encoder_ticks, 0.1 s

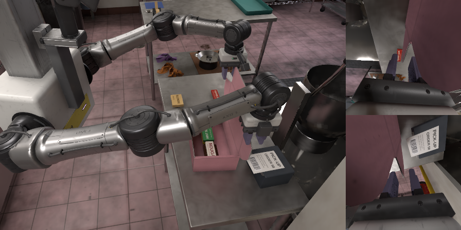R joints 105 0 -91 24 98 -103 -76, 702 -94 236, 0 0 -100, 98 19 0, 28. L joints 109 30 -97 65 104 -100 -44, 640 230 236, 0 0 -100, -98 -18 0, 28. Torso joints 238. Base. Camera 530 -600 778, -10 72 -69, 99 14 0
3241,2044,1007,2322,3158,878,1188,28,3293,2385,948,2790,3233,913,1551,28,238,0,0,2048

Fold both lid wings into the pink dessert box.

3219,2073,1013,2387,3151,901,1223,28,3270,2396,948,2812,3220,935,1561,28,239,0,0,2048
